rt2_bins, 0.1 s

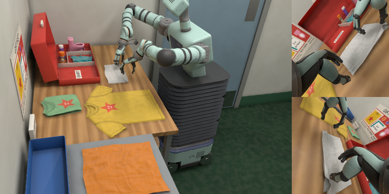R 483 -147 834, -1 0 -100, 76 65 -1, 47, tips 12 10 104, 18 69 105, 3 69 105. L 482 25 852, 0 0 -100, -96 29 0, 44, tips 12 -11 104, 18 -68 105, 3 -68 105. Base. Camera 985 1469 1671, -34 -77 -55, -93 36 7

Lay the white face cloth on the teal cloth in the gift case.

0 131 133 129 128 129 142 102 128 127 128 128 128 128 128 129 128 127 131 130 128 128 128 114 128 128 128 128 128 128 128 128 128 128 128 128
